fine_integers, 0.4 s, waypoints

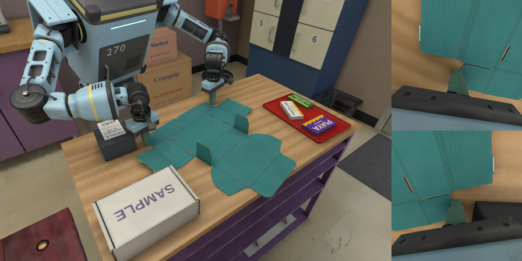R 472 -206 12, 1 0 -100, 0 -100 0, 0. L 471 193 12, 0 0 -100, 0 -100 0, 0. Base. Camera 1073 -582 624, -53 57 -63, 74 67 0
47164,-20588,1210,31400,5,155,0,47084,19342,1202,31415,-17,37,0,0,0,0

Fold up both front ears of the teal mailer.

47014,-19853,2785,31469,19,103,0,47082,18638,2866,31355,-35,37,5,2,9,1
